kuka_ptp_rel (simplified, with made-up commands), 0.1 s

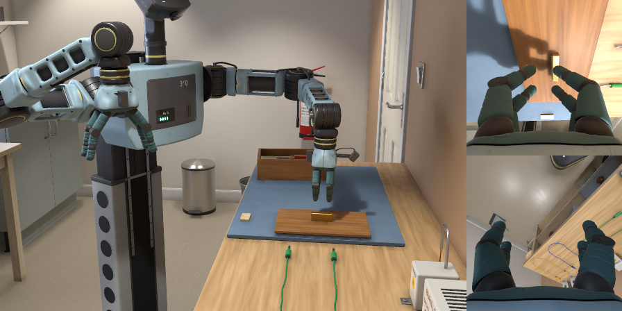R joints 138 86 -109 111 -76 116 139, 364 -406 1134, 0 0 -100, 36 93 0, 112, tips 19 -66 131, 19 66 131, -19 66 131, -19 -66 131. L joints 90 33 -99 83 -89 82 -15, 531 154 917, -1 1 -100, 44 -90 -1, 25, tips 18 21 131, 19 -20 131, -19 -21 131, -19 20 131. Torso joints 701. Base. Camera 1220 -1093 1393, -61 75 -25, 78 63 -1

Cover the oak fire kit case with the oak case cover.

L: PTP_REL {A1 -0.48, A2 -0.61, A3 -0.15, A4 -0.63, A5 -0.37, A6 -0.42, A7 0.61}
L: GRIP(24.4)
